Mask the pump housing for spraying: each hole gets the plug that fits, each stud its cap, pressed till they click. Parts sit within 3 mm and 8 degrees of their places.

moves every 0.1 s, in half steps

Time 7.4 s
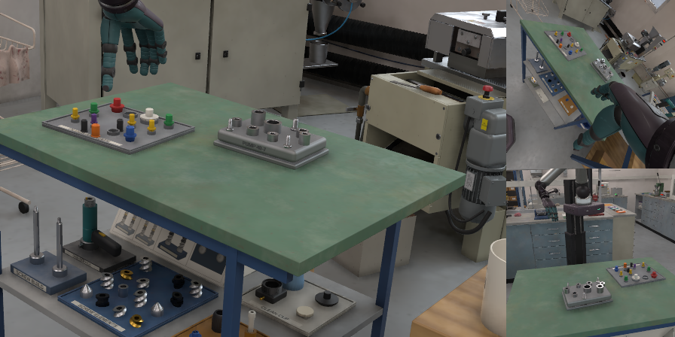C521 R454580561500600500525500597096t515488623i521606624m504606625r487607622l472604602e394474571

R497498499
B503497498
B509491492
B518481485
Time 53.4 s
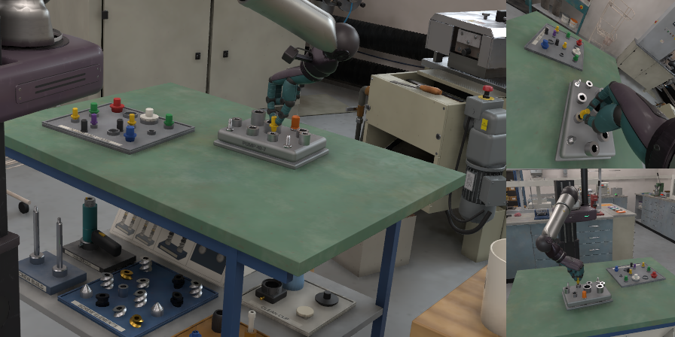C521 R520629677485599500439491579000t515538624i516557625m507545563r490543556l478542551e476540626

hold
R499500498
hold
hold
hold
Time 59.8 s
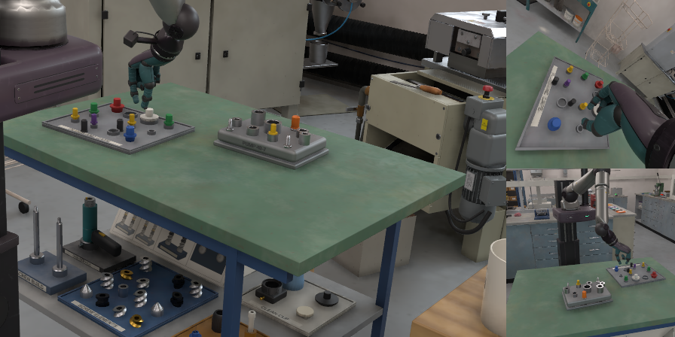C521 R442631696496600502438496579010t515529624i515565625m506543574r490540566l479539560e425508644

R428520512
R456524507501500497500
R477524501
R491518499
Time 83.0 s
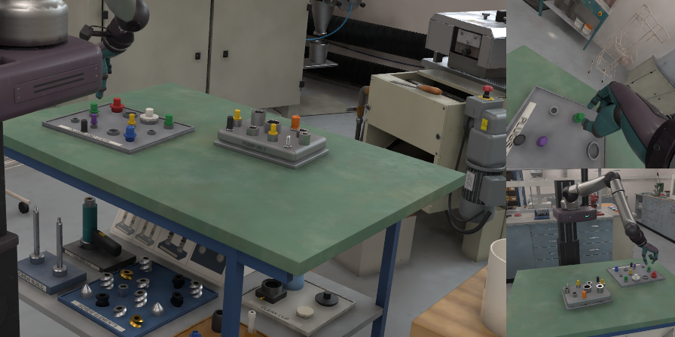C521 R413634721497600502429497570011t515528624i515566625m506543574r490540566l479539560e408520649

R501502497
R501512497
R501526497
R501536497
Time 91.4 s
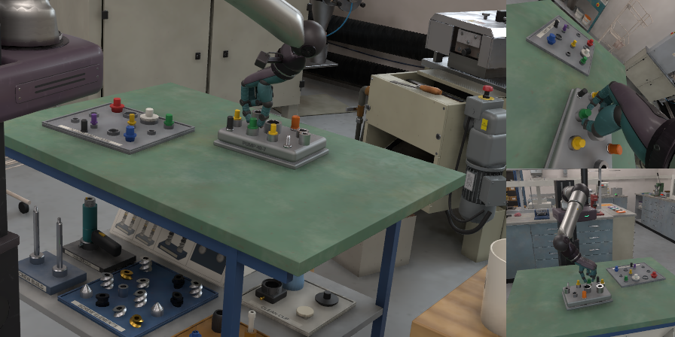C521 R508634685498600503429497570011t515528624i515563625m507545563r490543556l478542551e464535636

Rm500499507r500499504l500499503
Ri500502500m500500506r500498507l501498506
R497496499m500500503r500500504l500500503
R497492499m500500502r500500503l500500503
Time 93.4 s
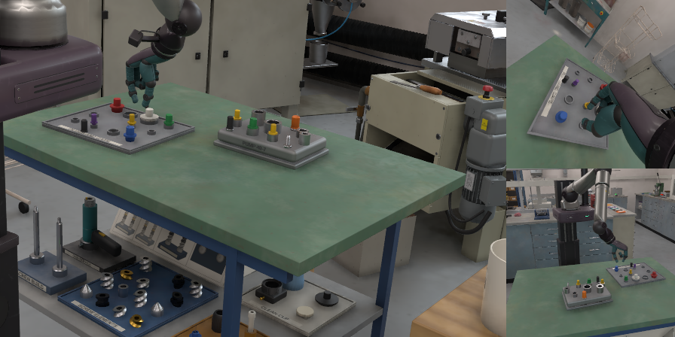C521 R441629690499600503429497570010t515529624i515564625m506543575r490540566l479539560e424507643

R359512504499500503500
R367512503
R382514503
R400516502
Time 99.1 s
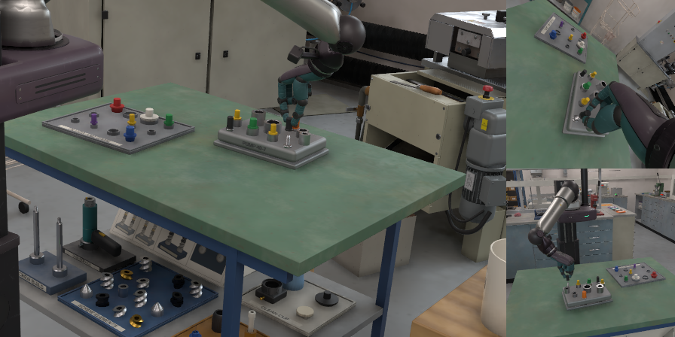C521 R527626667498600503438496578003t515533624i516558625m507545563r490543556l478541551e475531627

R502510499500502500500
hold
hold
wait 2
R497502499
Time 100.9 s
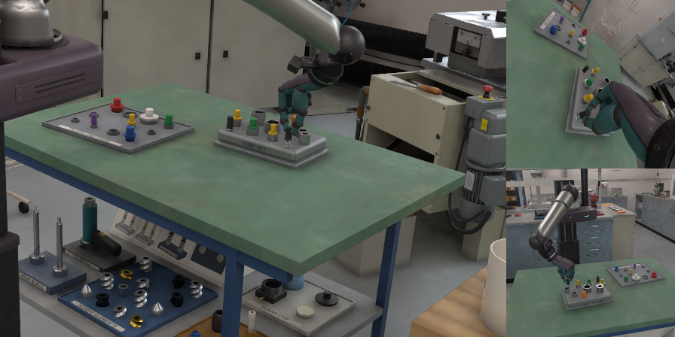C521 R527631668497600502439497579003t515533624i516558625m507545563r490543556l478541551e476536626

hold
Rt501508498i501492497
R499506498t501512497i502489496
R499514498t501512496i502488495
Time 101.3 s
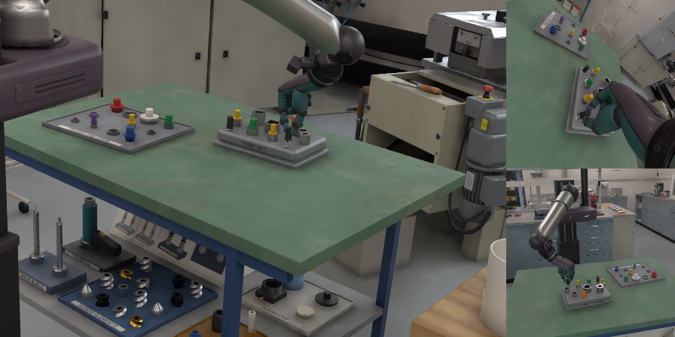C521 R527631668497600502439497579003t515533624i516557625m507545563r490543556l478541551e476536626

R499522498t501513496i502488496
R497526499m500500499
R497526499
R497524499
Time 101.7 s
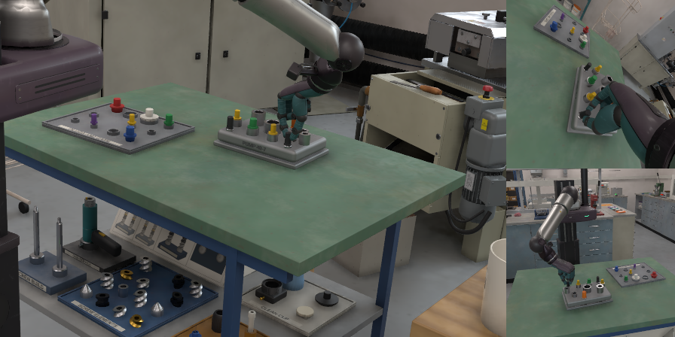C521 R527635668497600502439497579002t515534624i516557625m507545563r490543556l478541551e476539626

R497524499t502515495i503486494
Rt502518494i503483493
R497508497t503520493i503481492
R496496495t503523491i503479491
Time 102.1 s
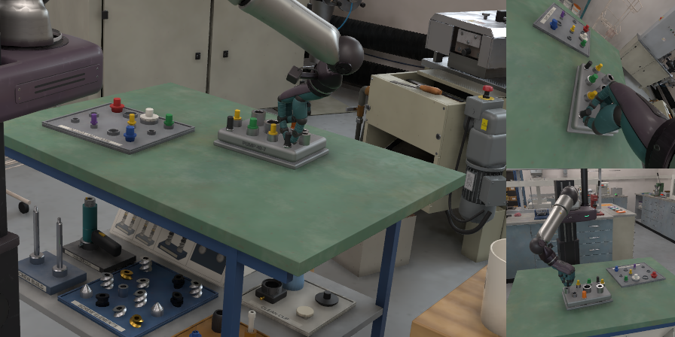C521 R528636668498600502439497579001t514535624i516556624m507545563r490543556l478541551e477540626

R496490495t504525490i505477489
R496486495t504526489i505475488
R496486495t504526489
hold
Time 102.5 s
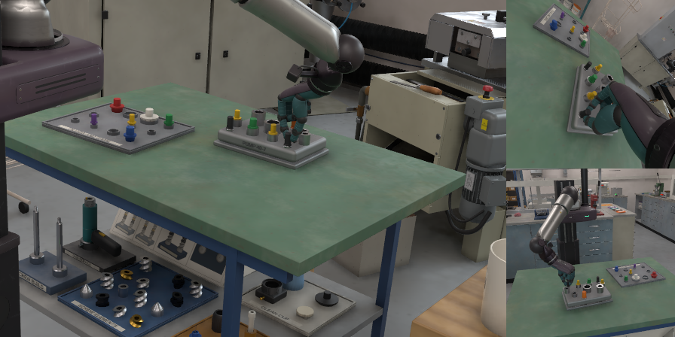C521 R528635668497600502439497579000t514535624i516556625m507545562r490543556l478541551e476539626

hold
Rt504522491i504478490
R497494497t502510497i502490497
R497498497t500499500i500501500
Rt500497500i499502500
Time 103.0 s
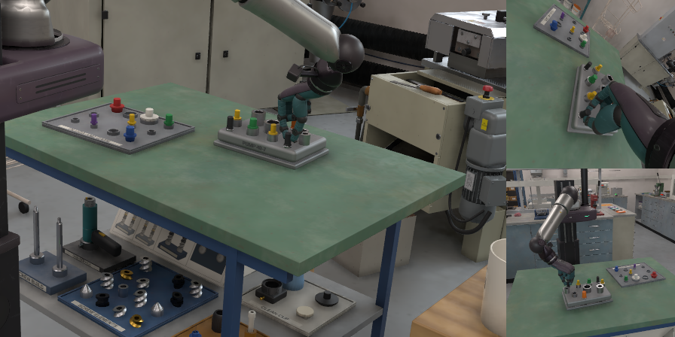C521 R528635668497600502439497579003t513534624i516558626m507545562r490543556l478541551e476539626

R497500499t500495500i499504499
R497500499t501495500i499506499m500499504r500499502l500499501
Ri499506500r500498506l501498505
Rt501498500i499503500m500499508r500500505
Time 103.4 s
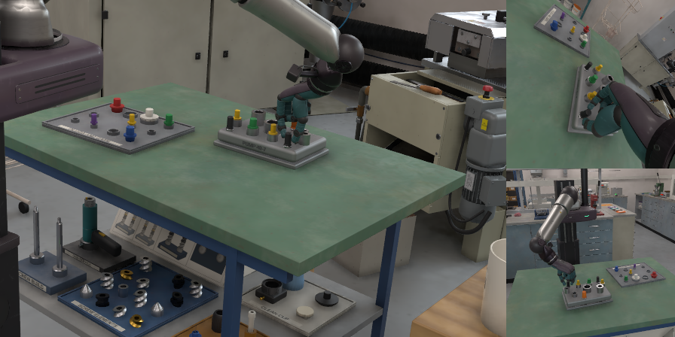C521 R527635668497600502439497579010t514529624i515565625m507544566r490541560l479540554e476539626

Rm500500505r500499503l500499503
Rt501498500i500501500r500500502l500500502
R497494499m499500502r500500502
R497486499m499500502r500500502l501500502
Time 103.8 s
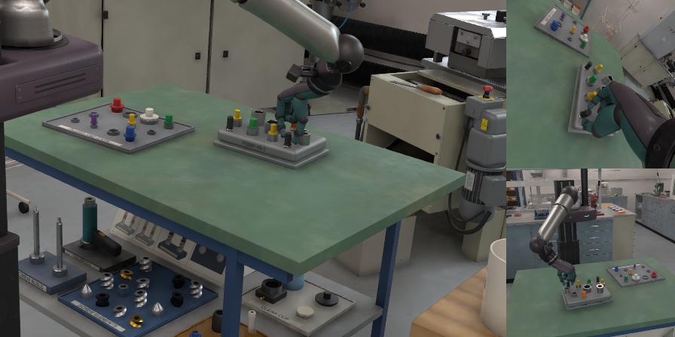C521 R527635668497600502439497579012t515527624i515566625m506543571r490541563l478539557e476539626

R494464500i500501500m500500502r500500502
R487440500m500500502r500500502l500500502
R454436506m500500502r500500502
R413450510r500499501l500500501
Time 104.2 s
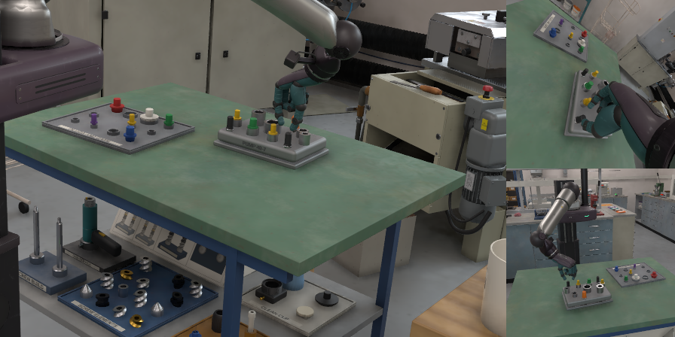C521 R524628668498600502439497579013t515527624i515567625m506543573r490541566l478539559e474533627

R374472518r500499501
R353490520
R345500521
R345506519
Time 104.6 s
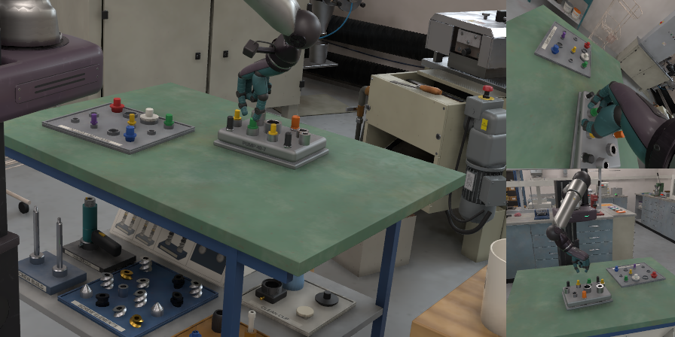C521 R503626672498600502439497579013t515527624i515567625m506543574r490540566l478539559e460520635

R345508519
R345510519
R345510519
R345508519
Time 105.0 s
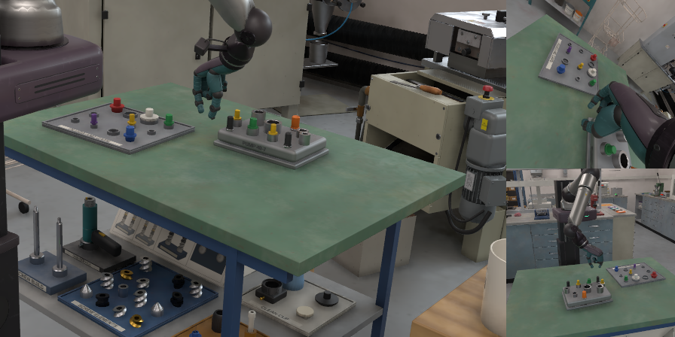C521 R479627676498600502439497579013t515527624i515567625m506543574r490540566l478539559e446512640

R345508519502500499500
R349508520
R357510517
R367510516
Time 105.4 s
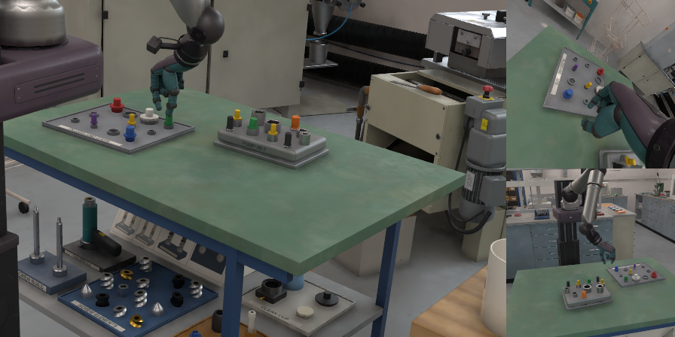C521 R456629680498600503439496579013t515527624i515567625m506543574r490540566l478539559e433506641

R385512513
R405516511
R435520506
R463524501
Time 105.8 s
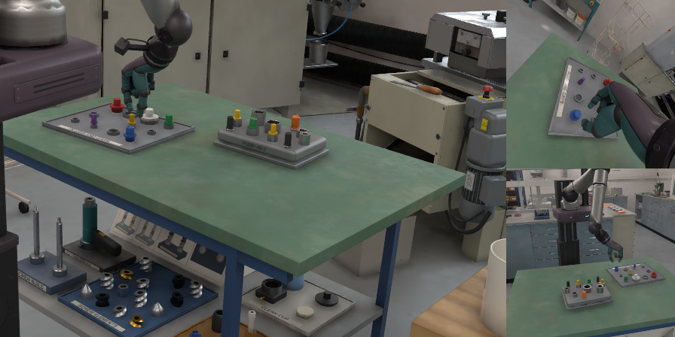C521 R442632682498600503439497579013t515527624i515567625m506543574r490540566l478539559e425504642

R483522499
R493516498
R497508499
hold
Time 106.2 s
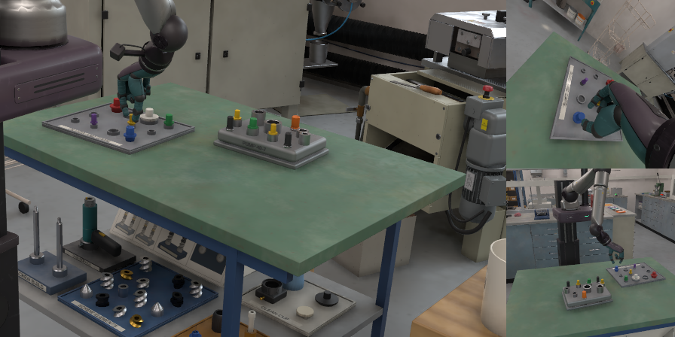C521 R440634682498600503439497579013t515527624i515567625m506543574r490540566l478539559e425506643

hold
hold
R501504497
R501514497
R501526497
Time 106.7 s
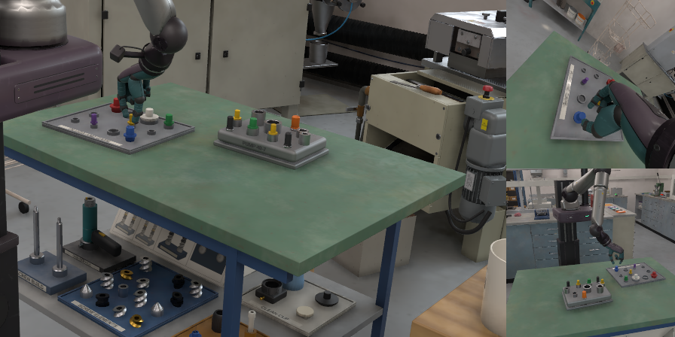C521 R440636682498600503439497579013t515527624i515567625m506543574r490540566l478539559e425507643

R501536497
R501538497t500503500i500496500
R501532497
R501522497t500503500i500496500
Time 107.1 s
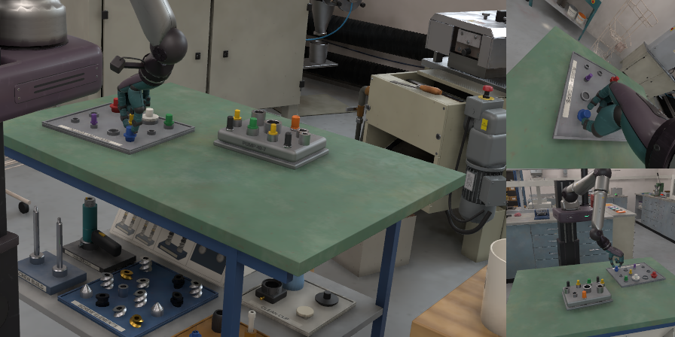C521 R440641682498600503439497579009t515529624i515564625m506543574r490540566l478539559e426511645

Rt500503500i500496500
R501506497i500496500
Rt500503500i501496500
Rt500501500i500498499
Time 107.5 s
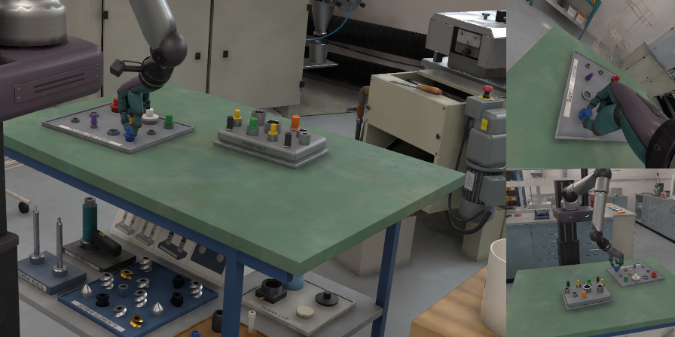C521 R440642682498600503439496579006t515531624i516561626m506543574r490540566l478539559e427513646

Rt500507498i501492497m500500499r500500498l501500499
Rt501513496i502486495m500500497r500500497l501500497
Rt502515495i503484495
Rt502515495m500500497r500500497l501500497
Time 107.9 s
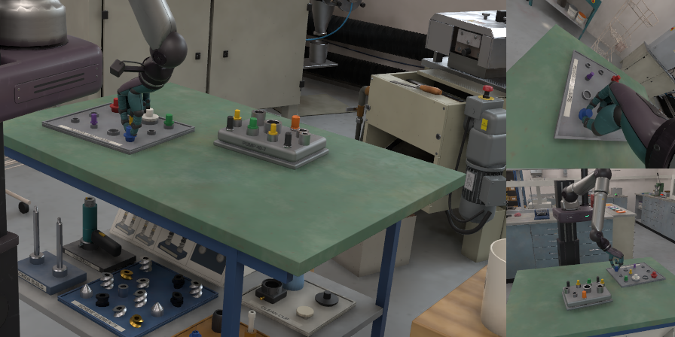C521 R440643682498600503439496579004t515532624i516559625m506544571r490540563l479539557e427513646

R501496497m500500497r500500497
R501490497i502485494m500500497l501500498
R504476499m500500497r500500497l500500498
R511452501
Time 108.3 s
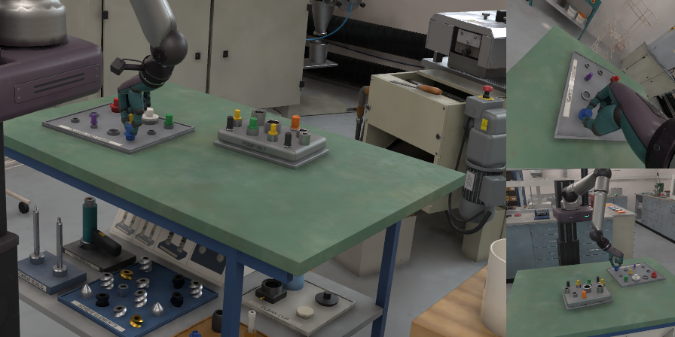C521 R441641682498600503439497579004t515532624i516559625m506544568r490540560l479539554e426512645

R530434508500504500500m500500497r500501497l500500498
R564432518500508500500
R599440530500510500500m500500497r500501498l500501498
R627452538500512500500
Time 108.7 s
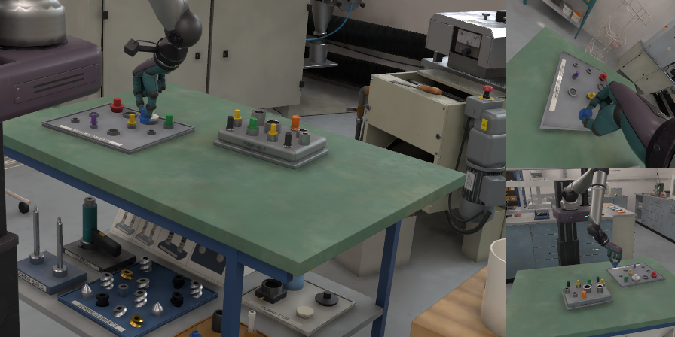C521 R450631685498600503442496581004t515532624i516559625m506544564r490541557l479540552e428506642

R641460544500514500500
R645464543500514500500m500501499r500501499l500501499
R648466544500516500500
R647468542500514500500
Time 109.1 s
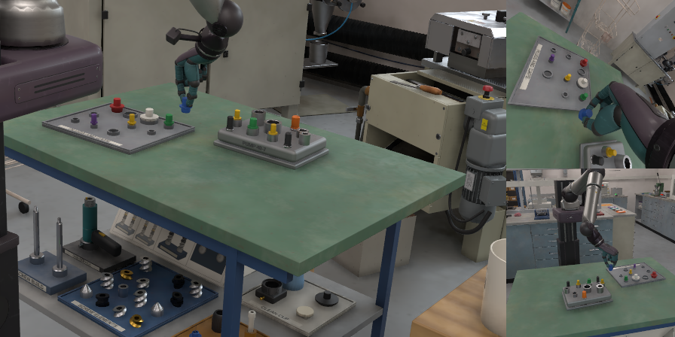C521 R473626692498600503448497585005t515532624i516559625m507545563r490542556l478541551e437510642

R648468544500514500500r499502499l500501500
R645468543502514499500
R641470542502514499500
R631474539502514499500
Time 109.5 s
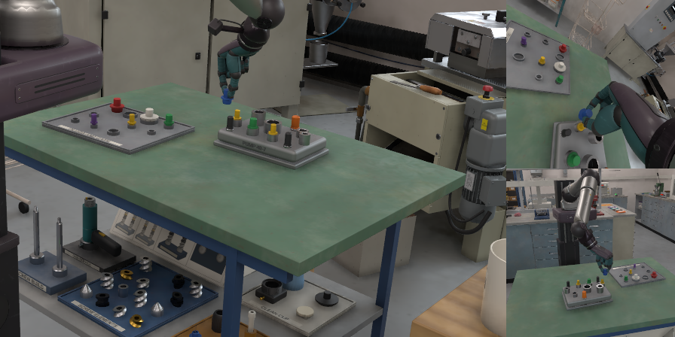C521 R495621699498600503454496589005t515532624i516559625m507545563r490543556l478542551e448517641

R616482535502512499500
R594498527500510500500
R569514520500508500500
R541526510499506498500
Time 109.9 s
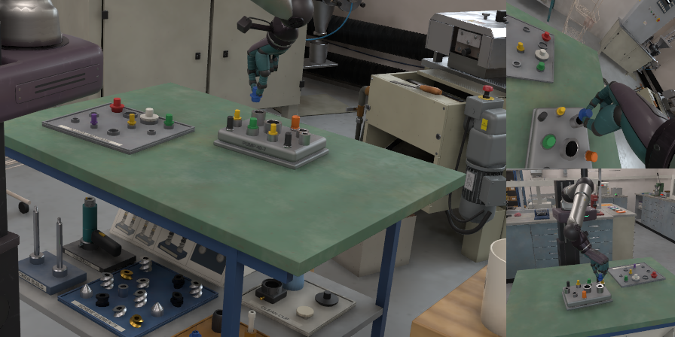C521 R510621703498600503459497591005t515532624i516559625m507545563r490543556l478542551e458528639

R520528504501506497500
R504522501
R499512498502502499500
hold
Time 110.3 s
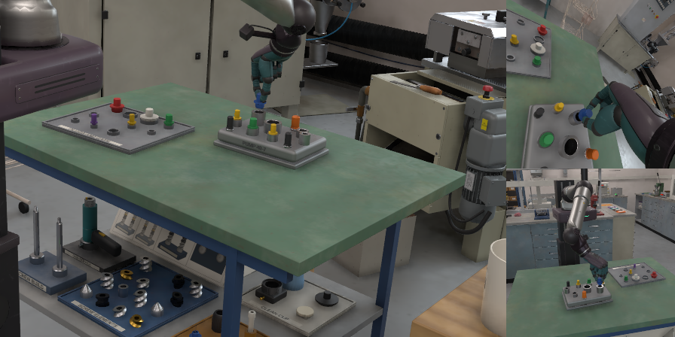C521 R511625704499600503461497592005t515532624i516559625m507545563r490543556l478542551e460532638

hold
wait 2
R499502498
R499504498
R499508498
